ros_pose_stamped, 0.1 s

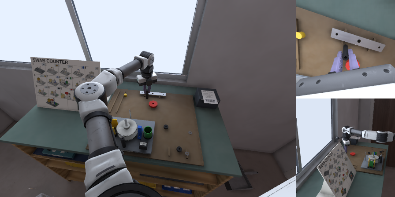R 836 -235 68, 1 0 -100, 4 -100 1, 17. Base. Head -20 43. Camera 248 -28 595, 68 -25 -69, -34 -94 0
pose: {position: {x: 0.8358, y: -0.2350, z: 0.0682}, orientation: {x: 1.000, y: 0.020, z: 0.004, w: 0.003}}
gripper: {position: 0.0167}
base: {forward: 0.0000, left: 0.0000, turn_left: 0.000}
head: {pan: -0.350, tilt: 0.758}

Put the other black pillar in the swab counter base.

pose: {position: {x: 0.8353, y: -0.2349, z: 0.0782}, orientation: {x: 1.000, y: 0.021, z: 0.004, w: 0.003}}
gripper: {position: 0.0000}
base: {forward: -0.0001, left: 0.0000, turn_left: 0.000}
head: {pan: -0.352, tilt: 0.758}
